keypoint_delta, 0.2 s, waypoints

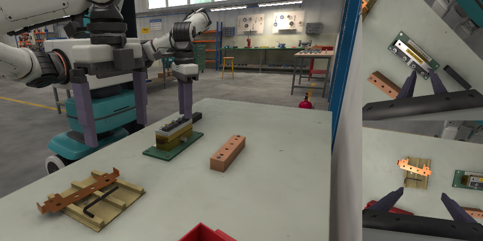R -133 171 457, 0 100 0, 54 0 84, 128. L 8 238 775, 0 100 0, -32 0 95, 42. Base. Camera 1137, -1 33 95, 100 3 0

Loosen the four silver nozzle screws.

L500500500513500462487500538 B500500500
